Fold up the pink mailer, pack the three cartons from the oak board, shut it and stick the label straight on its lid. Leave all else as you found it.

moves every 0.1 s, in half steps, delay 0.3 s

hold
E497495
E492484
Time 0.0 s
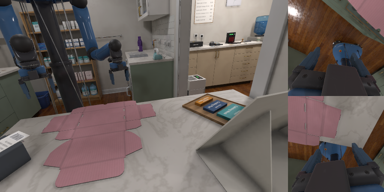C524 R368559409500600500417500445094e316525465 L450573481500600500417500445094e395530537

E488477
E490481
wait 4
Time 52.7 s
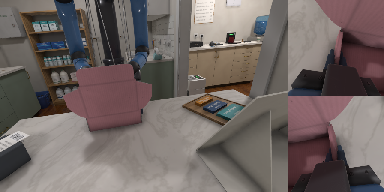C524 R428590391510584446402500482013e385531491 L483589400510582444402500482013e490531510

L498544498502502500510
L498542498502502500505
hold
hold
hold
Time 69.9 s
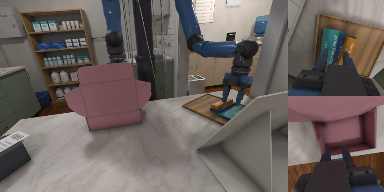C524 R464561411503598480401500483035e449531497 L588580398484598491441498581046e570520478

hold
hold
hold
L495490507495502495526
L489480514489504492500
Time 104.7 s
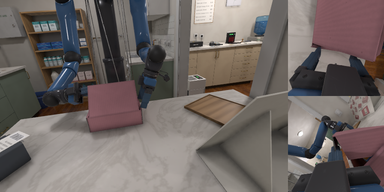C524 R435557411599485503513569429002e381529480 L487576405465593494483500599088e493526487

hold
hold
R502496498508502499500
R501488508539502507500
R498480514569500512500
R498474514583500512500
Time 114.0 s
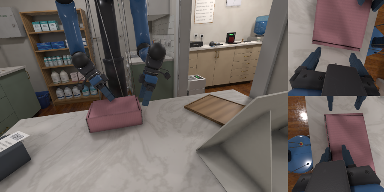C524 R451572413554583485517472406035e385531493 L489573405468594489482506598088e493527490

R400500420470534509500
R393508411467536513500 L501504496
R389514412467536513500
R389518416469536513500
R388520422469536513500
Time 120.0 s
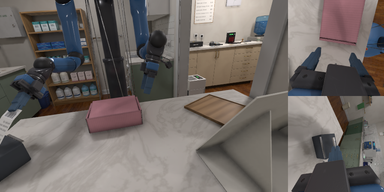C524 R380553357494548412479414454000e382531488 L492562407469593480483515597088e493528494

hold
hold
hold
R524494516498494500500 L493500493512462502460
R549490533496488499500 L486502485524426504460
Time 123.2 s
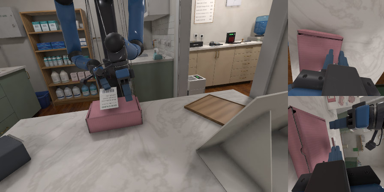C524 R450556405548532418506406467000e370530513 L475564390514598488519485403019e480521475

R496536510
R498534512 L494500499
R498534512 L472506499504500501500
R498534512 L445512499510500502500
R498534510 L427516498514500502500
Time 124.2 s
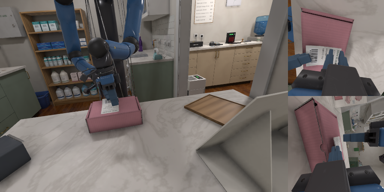C524 R449572408548532418506406467000e369529513 L456569390512599499519497402019e473514467

L502532502
L502528500
L502518498500500500500
hold
R500500502502498500500
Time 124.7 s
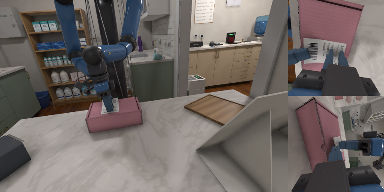C524 R449572408547532418506406467000e369529513 L453575390511599501519499402019e471513466

hold
hold
R500500502500500500510
hold
hold
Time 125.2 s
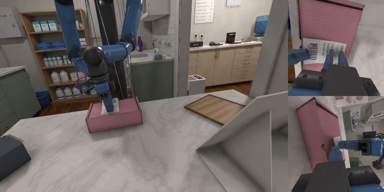C524 R449572408548533418506406466000e370530513 L453575390511599501519499402019e471513465

hold
hold
L502512500
R500500498
R489496514
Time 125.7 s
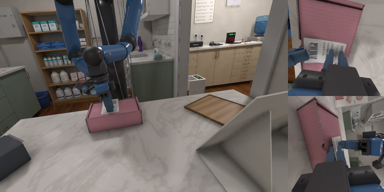C524 R449572409548533418506406466010e369529513 L453575390511599500519498402019e471513465

R478490535 L502510502
R470480548 L497494518
R469472550 L493478539
R474470544 L490480559
R480470535 L488498569
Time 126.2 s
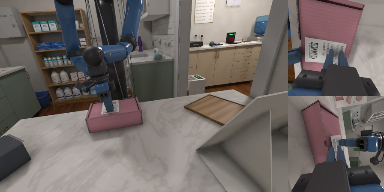C524 R445570416548533418506406466010e363527519 L453575392511599501519499402019e471514467

R491482519 L494518548
L497530518
R500500498 L500522502
L500506498
L500492500
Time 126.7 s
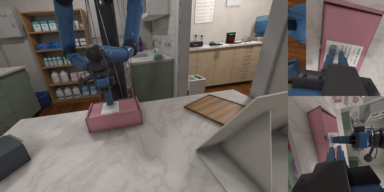C524 R440564424548533418506406466010e356524524 L450575404511599500519498402019e473521478

L500476500
L500478500
L502490500
hold
hold
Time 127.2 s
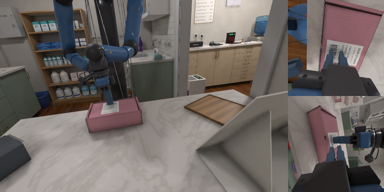C524 R440564423548533418506406466010e355524524 L450572404511599501519499402019e473521478

R492476499500500500540 L521472508498500500540
R482454497500500500540 L542446513496500499540
R470460495500500500540 L554456519494500499540
R465476494500500500540 L557476522494500499540
R461482493500500500540 L557486522494500499540
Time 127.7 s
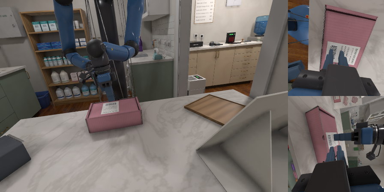C524 R439560423548533418506406466010e355524525 L454568405511599500519498402019e473521479

R459484493498500500528 L555488520494500499500
R459486491 L554490519494500497500
R461486491 L552490517494500497500
R463488494 L552488517494500499500
R463488494 L550488517494500499500
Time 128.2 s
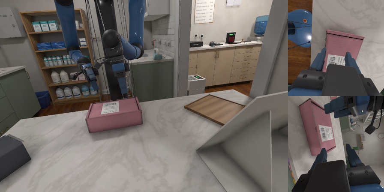C524 R428554421548533418506406466060e358521535 L469561411512599493519491402059e480526488

R461486493 L555488520494500497500
R449482491 L578482528490500496500
R441480490 L596478533488500498500
R451480492 L584480529490500498500
R465484494 L557486520
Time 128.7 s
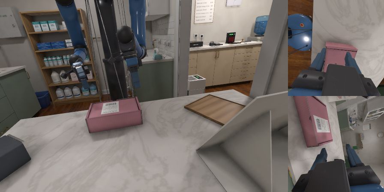C524 R415550419548533418506406466060e374519545 L488557417513598486518483403060e486529499

L529494509498500498500
R492498497
hold
hold
R502500500
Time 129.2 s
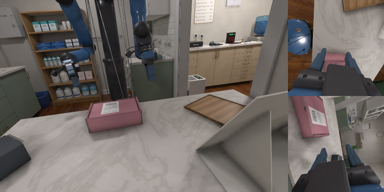C524 R407546418548532418506406466060e385519545 L501554422514597481518478404060e489530505

hold
hold
hold
hold
hold
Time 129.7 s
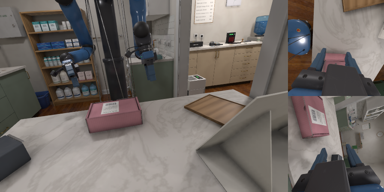C524 R407546417548532418506406466060e385519545 L501554421514597481518478404060e489530505

hold
hold
hold
hold
hold
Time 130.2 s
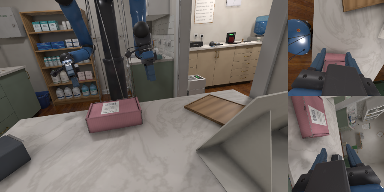C524 R407547417548532418506406466060e385519545 L501554421514597481518478404060e489530505

hold
hold
hold
hold
hold
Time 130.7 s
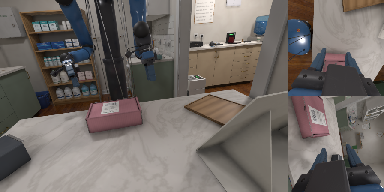C524 R407547417548532418506406466060e385519545 L501554421514597481518478404060e489530505

done
